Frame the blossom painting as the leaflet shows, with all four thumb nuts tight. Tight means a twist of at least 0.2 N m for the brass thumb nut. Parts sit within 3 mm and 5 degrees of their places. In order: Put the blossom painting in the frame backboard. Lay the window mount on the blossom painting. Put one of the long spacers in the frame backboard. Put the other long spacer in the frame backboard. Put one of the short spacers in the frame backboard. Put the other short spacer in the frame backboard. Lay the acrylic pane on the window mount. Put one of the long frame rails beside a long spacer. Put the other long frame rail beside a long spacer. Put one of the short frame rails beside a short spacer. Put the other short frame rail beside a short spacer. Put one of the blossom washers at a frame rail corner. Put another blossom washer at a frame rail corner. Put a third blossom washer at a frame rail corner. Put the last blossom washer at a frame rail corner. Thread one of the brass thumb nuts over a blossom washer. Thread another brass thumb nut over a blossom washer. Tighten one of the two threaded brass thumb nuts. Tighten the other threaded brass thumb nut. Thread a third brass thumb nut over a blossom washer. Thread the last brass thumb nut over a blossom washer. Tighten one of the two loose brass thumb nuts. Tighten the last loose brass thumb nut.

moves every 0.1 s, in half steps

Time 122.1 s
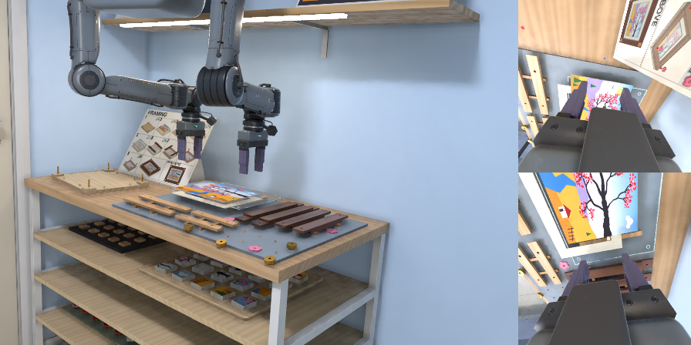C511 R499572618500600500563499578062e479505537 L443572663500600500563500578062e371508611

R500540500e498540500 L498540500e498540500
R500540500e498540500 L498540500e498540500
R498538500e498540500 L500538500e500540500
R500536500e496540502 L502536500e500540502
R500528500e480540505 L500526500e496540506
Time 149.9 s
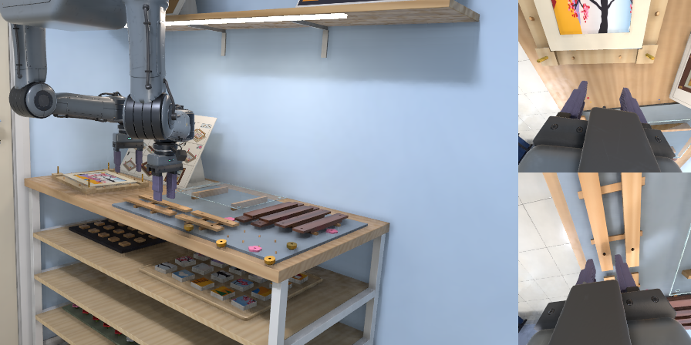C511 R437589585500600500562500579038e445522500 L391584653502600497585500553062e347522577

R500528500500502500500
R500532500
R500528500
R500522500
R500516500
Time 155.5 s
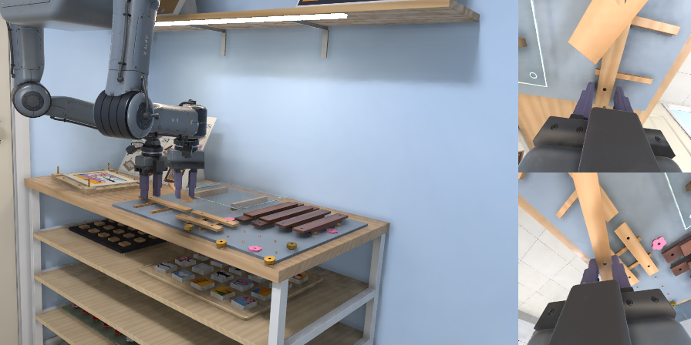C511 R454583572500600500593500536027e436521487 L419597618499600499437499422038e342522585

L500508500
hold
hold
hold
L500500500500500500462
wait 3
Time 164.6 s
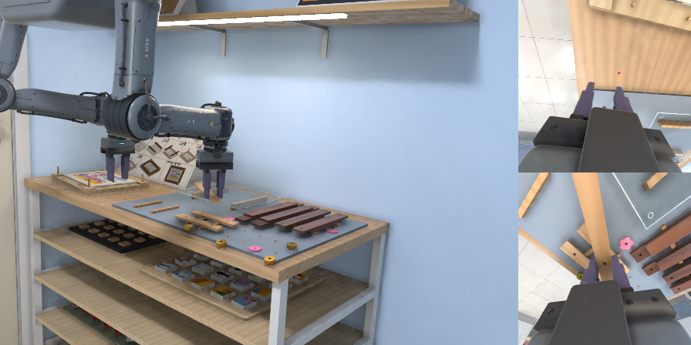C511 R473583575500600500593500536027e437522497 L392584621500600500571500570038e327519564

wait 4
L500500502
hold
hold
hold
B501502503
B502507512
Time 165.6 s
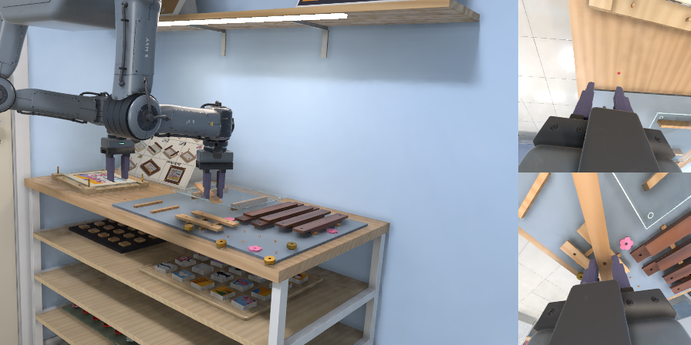C511 R473583575500600500593500536027e437522497 L392584622500600500571500570038e327519564

B504514525
B507522538
B509528549
B509533558
B510538565
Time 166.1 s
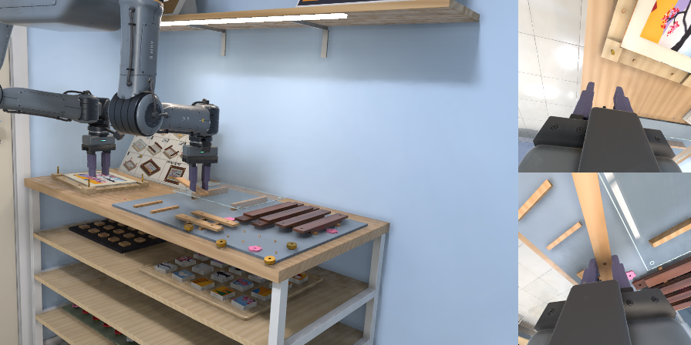C511 R458583599500600500587500550027e434522516 L370584632500600500559500581038e315519565

B511541571
B511542574
B511542574
B511541572
B510539568
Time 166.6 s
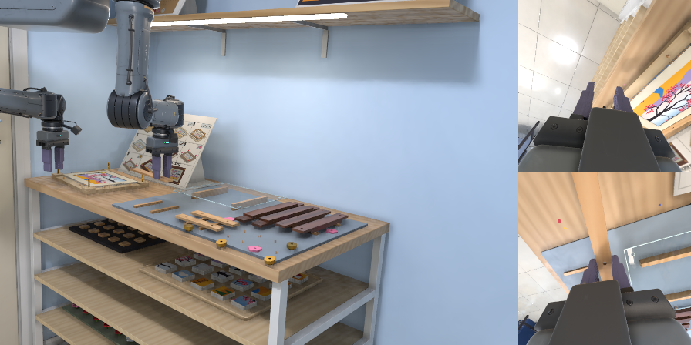C511 R425583631500600500571500570027e421522547 L332584641500600500537500593038e293519562

B509536562
B508530553
B507524542
B506517531
B504510519
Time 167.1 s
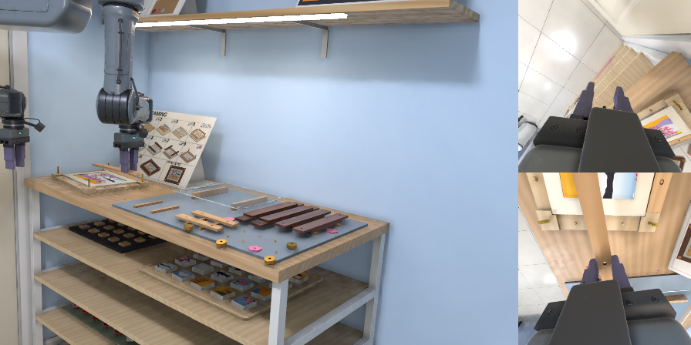C511 R393583650500600500555500583027e408522566 L299584641500600500517500598038e280519556

hold
hold
R484500499500504500500 B500500500
R458500501500506500500
R428500501500510500500
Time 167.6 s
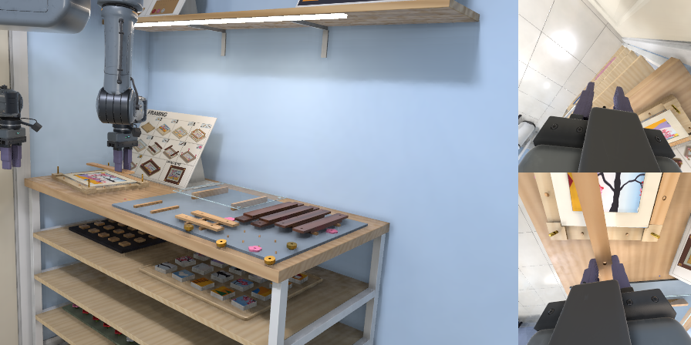C511 R387583652500600500555500583027e407522568 L297584641500600500515500599038e278519556

R412500498500516500500
R400500499500518500500
R394500501500518502500
R396504501500518502500
R410514498500516502500
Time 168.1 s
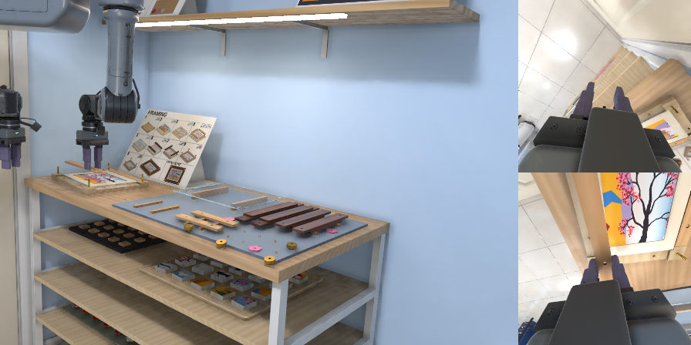C511 R361583652501600500567500574027e405522577 L296584641500600500515500599038e278519556

R442534498
R474548500
R494542500
R500528500502502500500
R500514500
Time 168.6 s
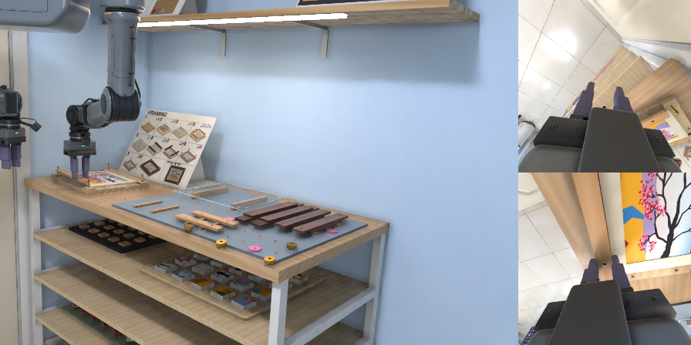C511 R350593652500600500572500570027e405521584 L296584641500600500515500599038e278519556

R500504500500500500500
hold
hold
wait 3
R500504500
R498508500500498502500
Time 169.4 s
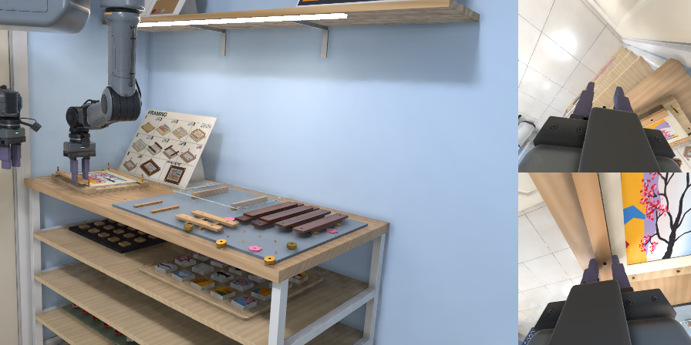C511 R350594652500600500572500570027e405521584 L296584641500600500515500599038e278519556

R498508500
R500508500
R500510500
R500510500
R500506500
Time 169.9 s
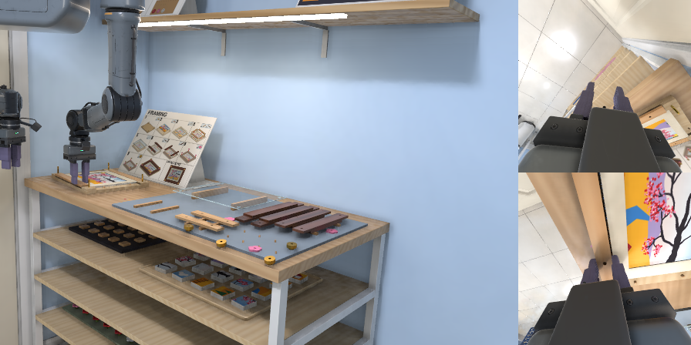C511 R350596652500600500571500570027e406521585 L296584641500600500515500599038e278519556

hold
hold
R500500500500500500511
hold
hold
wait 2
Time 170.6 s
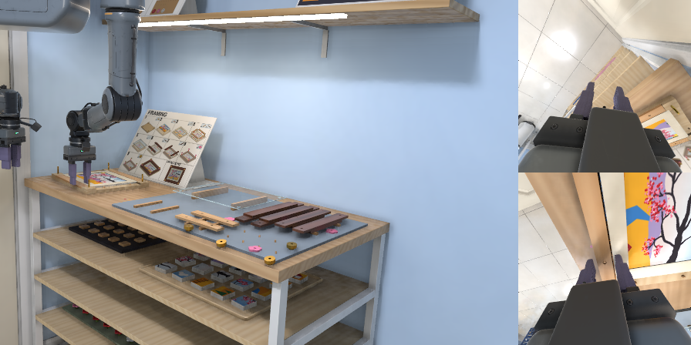C511 R350597652500600500571500570038e406521585 L296584641500600500515500599038e278519556

hold
R500498500
R500484500
R500468500
R500454500
R500450500
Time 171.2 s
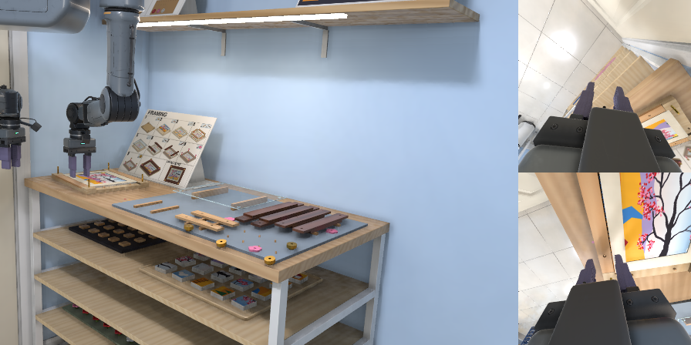C511 R350589652499600500571501570038e405522582 L296584641500600500515500599038e278519556

R500460500
R500474500
R500486500
hold
hold
hold
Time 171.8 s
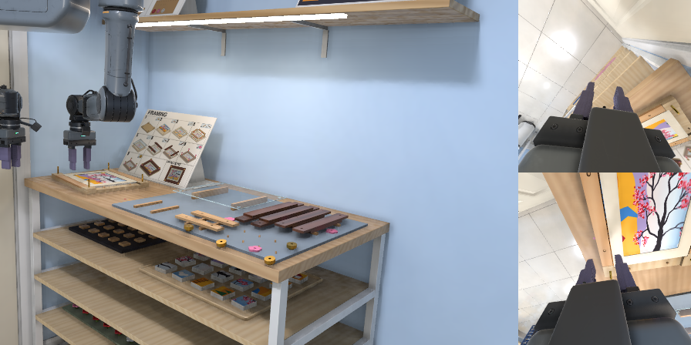C511 R350584652500600500571500570038e403522580 L296584641500600500515500599038e278519556

B500498498
B498493490
B496486479
B495478469
B493471459
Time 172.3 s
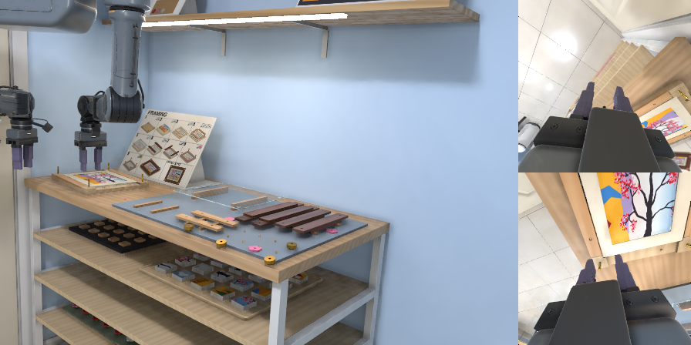C511 R360584650499600500575501566038e409522576 L306584642500600500521500598038e284519558

B491465450
B489460442
B487455435
B486451429
B485449426
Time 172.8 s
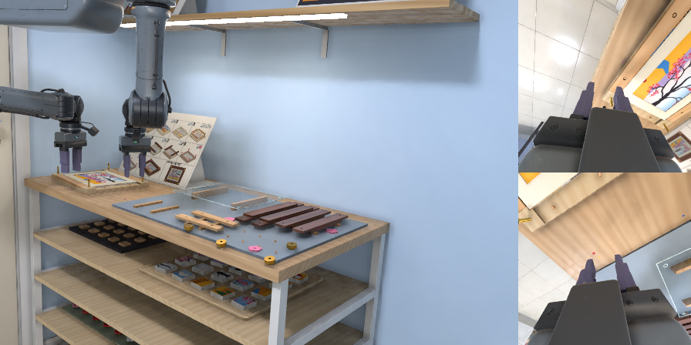C511 R401584636499600500588501547038e432522552 L347584641500600500543500590038e306519564

B484447423
B484446422
B484447422
B485449425
B486451429
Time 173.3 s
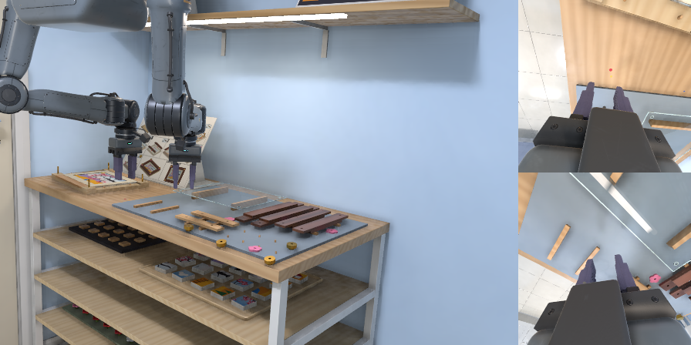C511 R448584604499600500598501519038e452522516 L397584625500600500567500574038e335519564

B487454434
B488458440
B490464447
B492470456
B494477466
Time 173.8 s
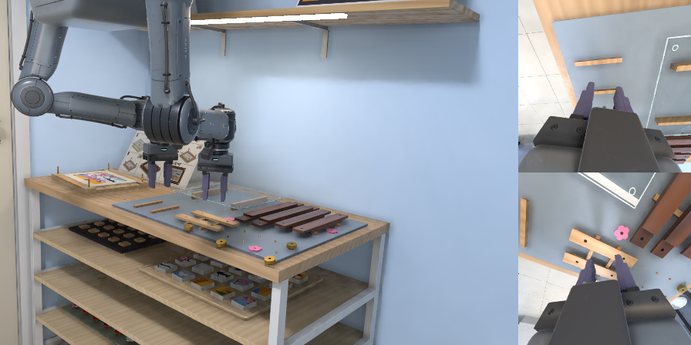C511 R475584573499600500600501497038e460522485 L429584604500600500582500557038e356519559

B496484477
B498491487
hold
hold
hold
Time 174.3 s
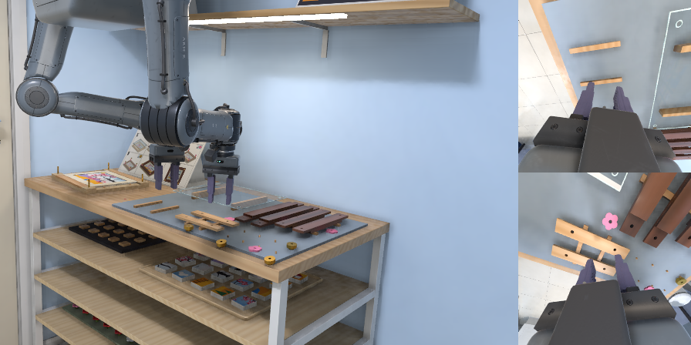C511 R479584566499600500600501493038e460522479 L435584599500600500584500554038e360519557

hold
hold
R498502494500486500500
R495506490500468500500
R489510479500448500500
